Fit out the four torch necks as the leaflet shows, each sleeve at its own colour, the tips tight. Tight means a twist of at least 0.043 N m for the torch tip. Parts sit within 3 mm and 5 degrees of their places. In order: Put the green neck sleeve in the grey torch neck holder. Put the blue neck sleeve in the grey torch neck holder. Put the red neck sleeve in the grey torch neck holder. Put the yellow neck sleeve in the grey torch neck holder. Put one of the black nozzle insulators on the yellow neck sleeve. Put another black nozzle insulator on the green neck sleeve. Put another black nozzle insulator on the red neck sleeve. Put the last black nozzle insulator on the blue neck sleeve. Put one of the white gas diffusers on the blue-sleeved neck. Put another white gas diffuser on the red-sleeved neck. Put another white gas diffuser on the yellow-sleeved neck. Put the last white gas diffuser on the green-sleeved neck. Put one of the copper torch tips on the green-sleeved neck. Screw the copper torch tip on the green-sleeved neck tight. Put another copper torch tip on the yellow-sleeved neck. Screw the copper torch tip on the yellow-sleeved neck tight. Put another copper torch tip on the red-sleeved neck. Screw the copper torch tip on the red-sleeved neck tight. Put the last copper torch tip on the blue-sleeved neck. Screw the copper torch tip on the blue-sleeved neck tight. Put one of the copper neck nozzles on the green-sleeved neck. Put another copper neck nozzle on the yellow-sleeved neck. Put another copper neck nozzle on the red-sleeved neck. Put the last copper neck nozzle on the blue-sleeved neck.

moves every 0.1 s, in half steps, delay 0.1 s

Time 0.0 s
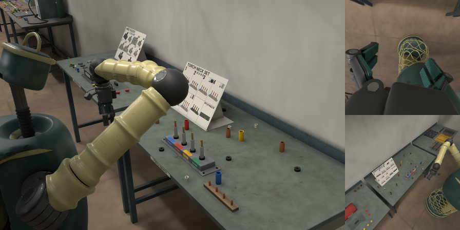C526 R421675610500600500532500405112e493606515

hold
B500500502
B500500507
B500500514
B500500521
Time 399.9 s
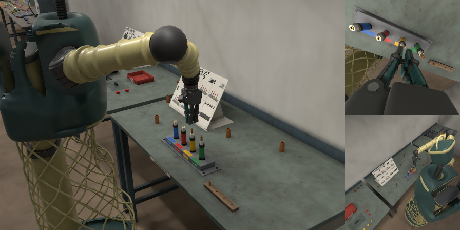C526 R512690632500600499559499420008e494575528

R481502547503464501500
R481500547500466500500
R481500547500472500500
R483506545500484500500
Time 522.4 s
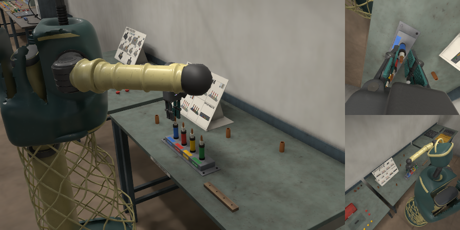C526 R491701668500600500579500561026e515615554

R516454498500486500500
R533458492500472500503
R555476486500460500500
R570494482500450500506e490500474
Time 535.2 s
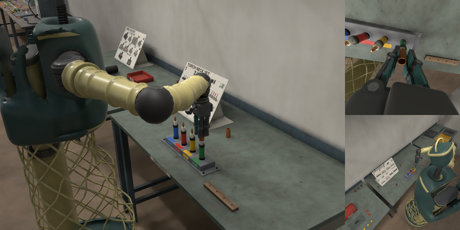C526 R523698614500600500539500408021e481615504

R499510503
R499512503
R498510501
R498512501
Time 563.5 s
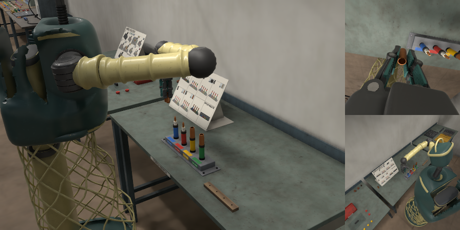C526 R484682689499600500538500408021e520607576

R535498423
R537500420
R535500421e466502408
R534498424
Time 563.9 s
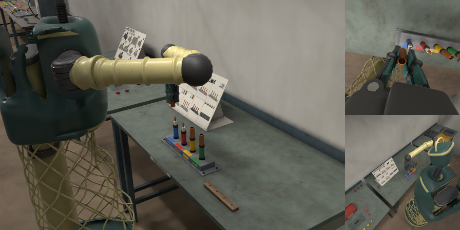C526 R492682672500600500538500408021e515607555

R534500425
R532502431
R526512443e467512440
R521524458
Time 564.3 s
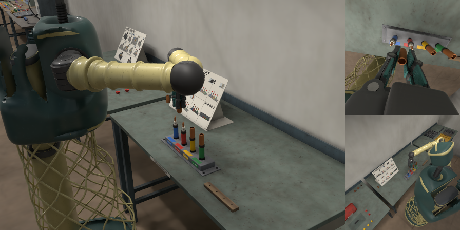C526 R500682655499600500538500408021e506607536

R512532476
R505534492
R499534498
R498528501
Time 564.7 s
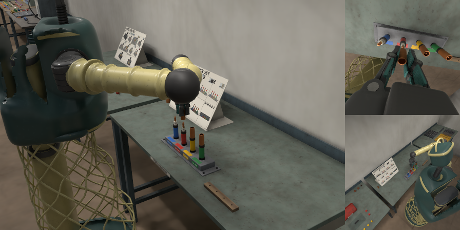C526 R503689649499600500538500408021e503611530

R500520500
R500516500
R500514500
R499510503
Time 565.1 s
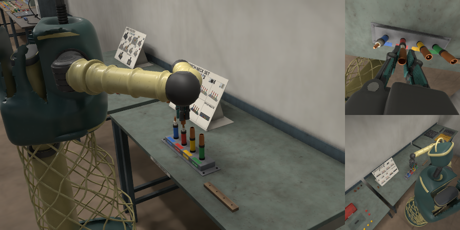C526 R503694648499600500538500408021e503613531

R499506503e500512500
R498506501
hold
hold
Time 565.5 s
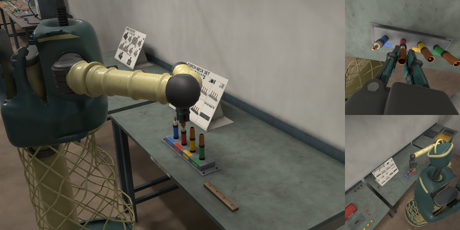C526 R503696649500600500538500408021e503616531

hold
hold
hold
R500500500
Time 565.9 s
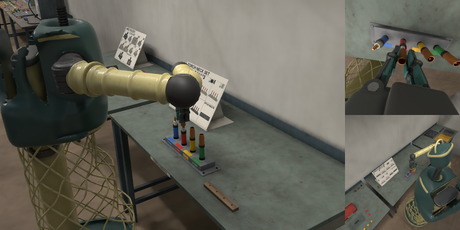C526 R503696649500600500538500408021e503615531

R501502502
R501504502
R499506503
R498506501
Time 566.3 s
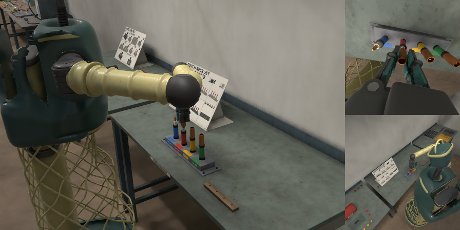C526 R503697649500600500538500408021e503616531

R500506500
R500506500
R498504501
R498504501
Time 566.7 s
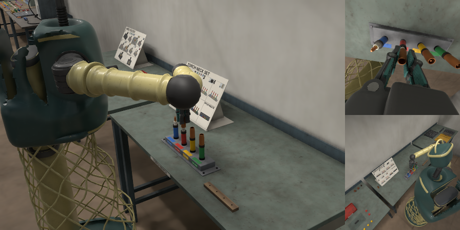C526 R503698649500600500538500408021e503616531

R498506501
R501506502
R501506502
R499506503
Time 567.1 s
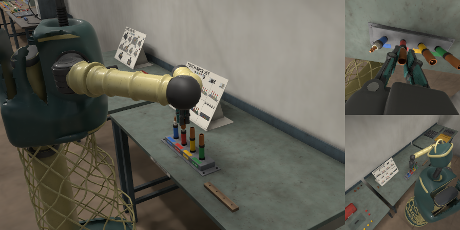C526 R503700649500600500538500408021e504617531

R498508501
R498508501
R498508501
R500508500
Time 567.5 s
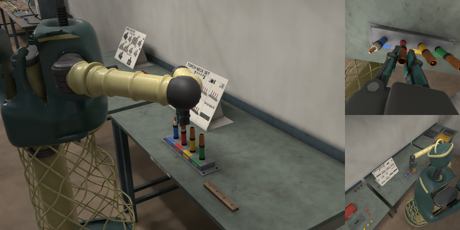C526 R503701649500600500538500408021e504617532

R500510500
R500510500
R498510501
R500512500
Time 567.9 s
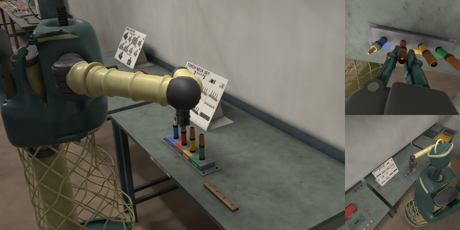C526 R503702649500600500538500408021e504618532

R500516500
R500516500
R500516500
hold
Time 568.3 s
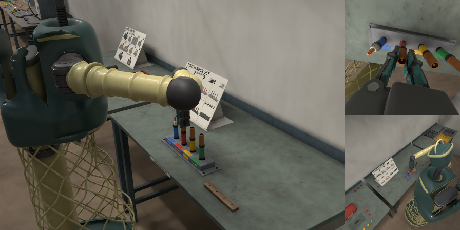C526 R503703649500600500538500408021e504618532

R498512501
R498512501
R498514501
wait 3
R498506501
R498500501500500500517
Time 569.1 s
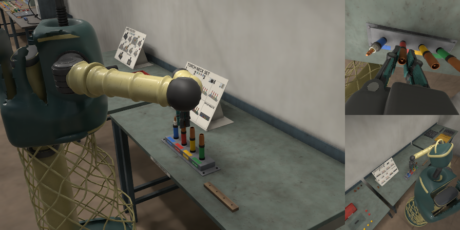C526 R503703649500600500538500408021e504619532

hold
hold
hold
hold
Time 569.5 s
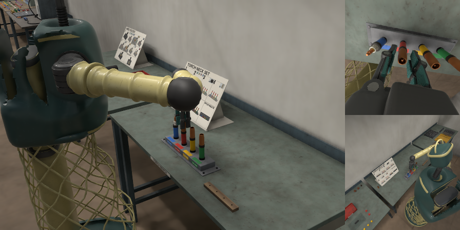C526 R503703649500600500538500408038e504619532

hold
R500488500e499500496
R500476500500500500505
R500464500
R498454501
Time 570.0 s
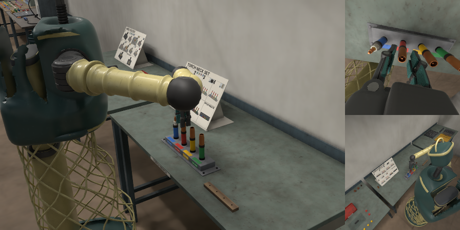C526 R503701649500600500538500408043e504618531

R500454500
R500462500e496486495
R501472502
R501480502500500500503
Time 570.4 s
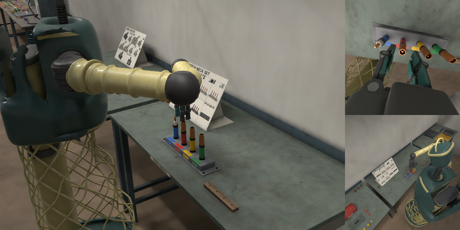C526 R503691649500600500538500408043e503613530

hold
hold
R500500500500500500496
hold
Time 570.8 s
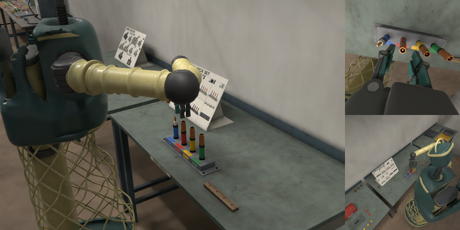C526 R503689649500600500538500408046e503612530

hold
hold
hold
B500500505
B500500519
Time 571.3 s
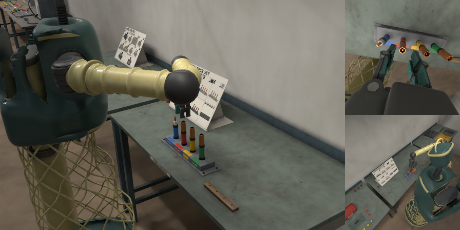C526 R503689649500600500538500408042e502612530

B500500536
R500500506498498501500 B500500549
B500500554
B500500549
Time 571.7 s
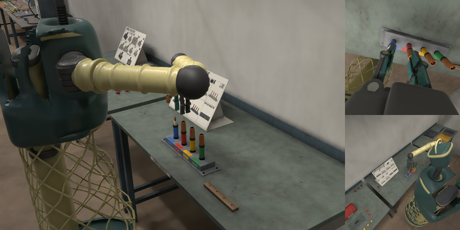C526 R502689662500600500548500412042e514612544

B500500537
B500500519
hold
R500500496
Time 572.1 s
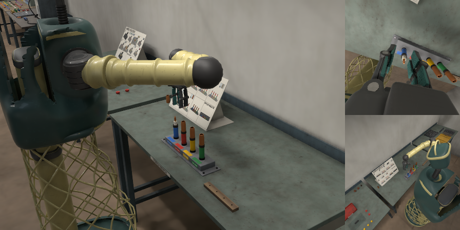C526 R500689678500600499557500418042e525611562

R499500498
hold
hold
hold
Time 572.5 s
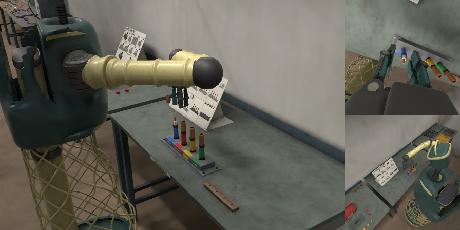C526 R500689677500600500557500418042e525612561

hold
R497500510
R497500520
R495500532
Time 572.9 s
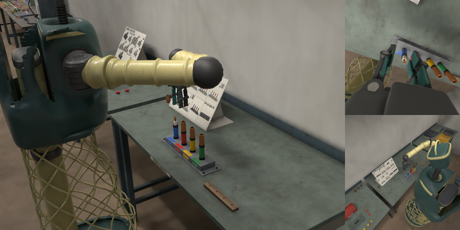C526 R500689678500600500557500418042e525611562

R492498541
R490500553500502500500
R487502562e519504570
R487502573
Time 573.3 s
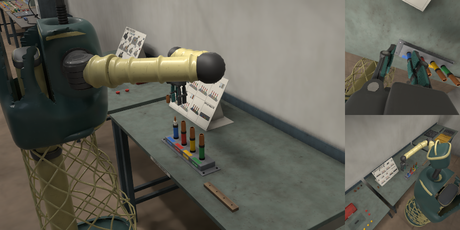C526 R498689688500600499557500418042e528611572

R485500580
R484500585500502500500
R485500587
R484502585502502499500
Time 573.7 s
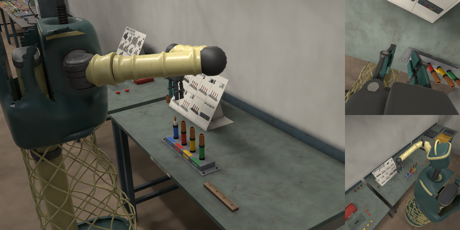C526 R495689706500600499556499417042e532610592

R484502583
R482500584
R482500584502502499500
R484500583
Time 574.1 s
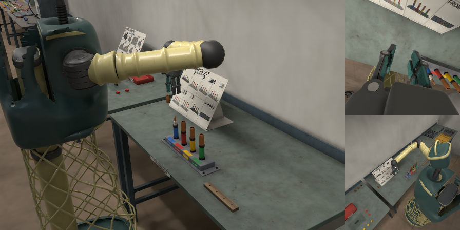C526 R491689725500600499555499417042e533610612

R486500582e492528577
R486500582502502499500
R486502582
R486500584
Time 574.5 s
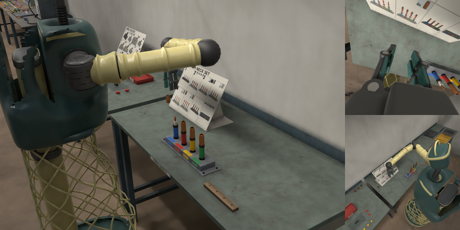C526 R488690743500600500554500416042e531613631

R484502583500502500500e481510580
R484502583
R486504582
R486504582
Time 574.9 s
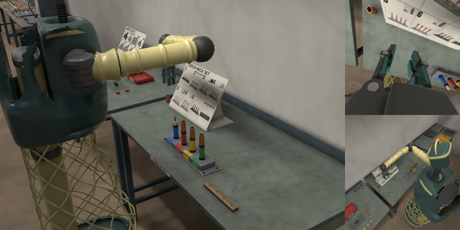C526 R485690762499600499553499415042e526614649

R486500582502502499500
R484500583
R484500583502502499500
R486506584
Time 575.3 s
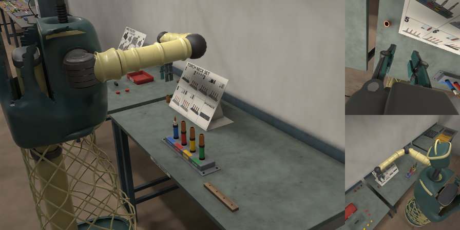C526 R481690781499600499552499415042e519615666

R488514581
R490530570501502497500
R495544555
R501552536
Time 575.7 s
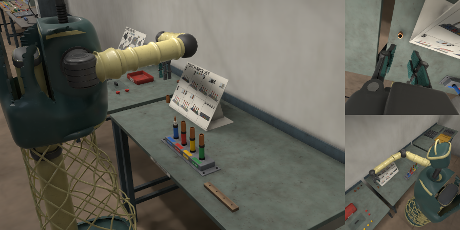C526 R478695797500600498551499414042e510618682

R505552519
R505546509502502499500e497540503
R505540502
R504534500
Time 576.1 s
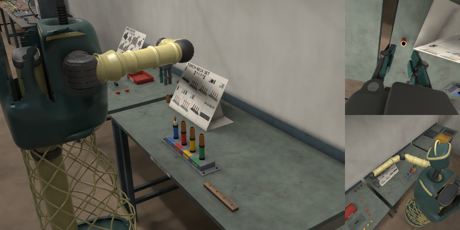C526 R479706802500600499550499413042e506626687

R504524500502500499500
R502522499
R503518501
R503514501
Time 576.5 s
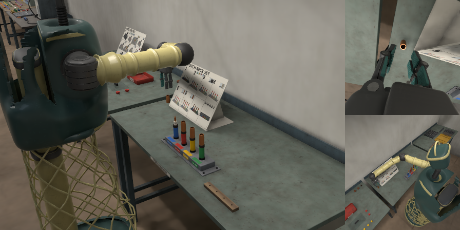C526 R480711802500600500550500413042e505630687

R500512500
R498508501
R498504501
R500502500
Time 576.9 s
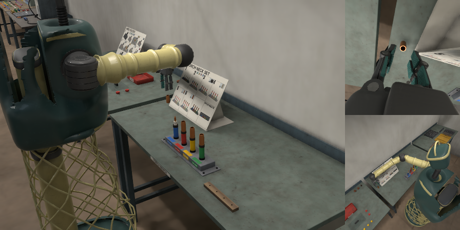C526 R480714802500600500550500413042e505631687

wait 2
R500498500
R500500500
R500508500
R501520502
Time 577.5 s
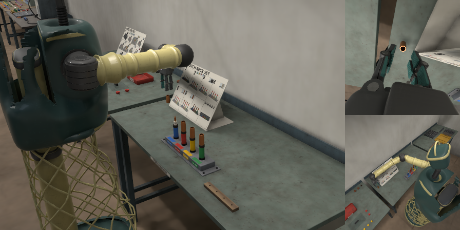C526 R480714802500600500550500413042e505632687

R501532502
R501538502500500500497
R502540499500500500507
R500536500
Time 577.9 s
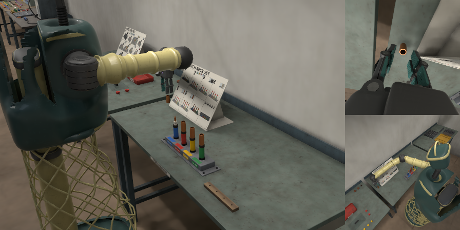C526 R480721802500600500550500413039e504635688

R500530500
R500526500500500500497
R499524498
R499520498
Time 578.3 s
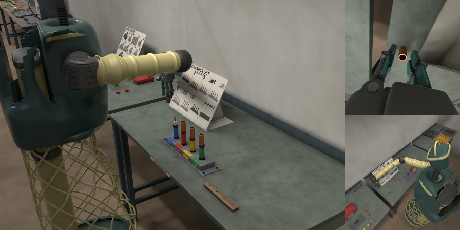C526 R480728802500600499550500413036e503639689

R500514500
R500508500
hold
hold
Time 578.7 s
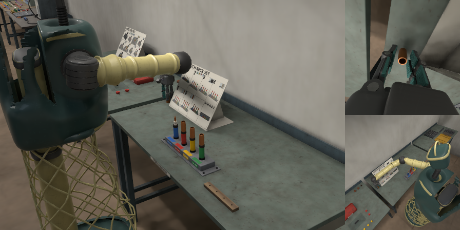C526 R480731802500600499550500413036e502641689

hold
R502500499502500499493
R502500499500500500476
hold
hold
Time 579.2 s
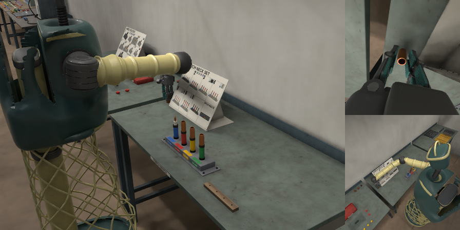C526 R481731802500600500550500413021e502641689

hold
hold
hold
R500490500
R500480500
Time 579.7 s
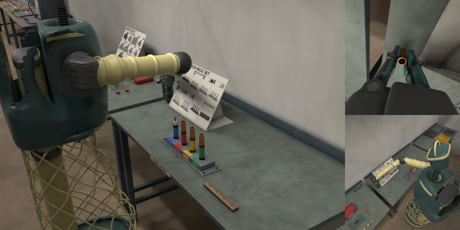C526 R481731802500600499550500413021e502641689

R500466500500502500500
R499456498
R499444498
R500434500
